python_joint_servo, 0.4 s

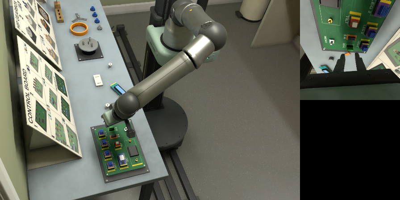R joints 6 64 -58 87 32 62 101, 406 -411 59, -38 -14 -92, 26 -97 4, 28. Torso joints 530. Base. Camera 1128 -618 1087, -59 29 -76, 31 94 11
arm.servo_j([0.100, 1.115, -1.007, 1.516, 0.556, 1.091, 1.761])
arm.gripper.move(0.028)
torso.move(0.530)
base.move(0.000, 0.000, 0.000)

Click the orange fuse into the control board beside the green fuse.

arm.servo_j([0.462, 0.748, -0.633, 1.844, 0.907, 0.744, 0.989])
